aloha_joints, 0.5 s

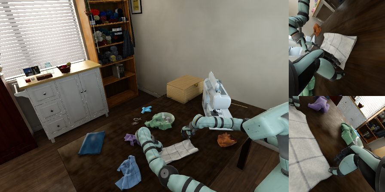R joints 89 38 -53 82 74 -92 78, 692 -63 24, -5 -1 -100, 99 15 -5, 20, tips 13 22 105, 17 56 106, 3 56 105. L joints 93 38 -38 38 128 -111 -68, 717 185 25, 26 0 -97, 41 90 11, 20, tips 13 -23 104, 17 -56 105, 3 -55 105. Torso joints 78. Base. Camera 84 600 845, 77 -44 -47, -54 -84 -8
[1.616, 0.657, -0.672, 0.660, 2.225, -1.932, -1.192, 0.25, 0.013, -0.023, 0.104, 0.017, -0.056, 0.105, 0.003, -0.055, 0.105, 1.550, 0.666, -0.931, 1.433, 1.294, -1.607, 1.353, 0.25, 0.013, 0.022, 0.105, 0.017, 0.056, 0.106, 0.003, 0.056, 0.105, 0.078, 0.000, 0.000, 0.000]

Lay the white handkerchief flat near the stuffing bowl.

[1.652, 0.633, -0.648, 0.524, 2.189, -1.883, -1.299, 0.25, 0.013, -0.023, 0.104, 0.017, -0.056, 0.105, 0.003, -0.056, 0.105, 1.543, 0.659, -0.922, 1.385, 1.217, -1.526, 1.303, 0.26, 0.013, 0.022, 0.105, 0.017, 0.056, 0.106, 0.003, 0.056, 0.105, 0.078, 0.000, 0.000, 0.000]
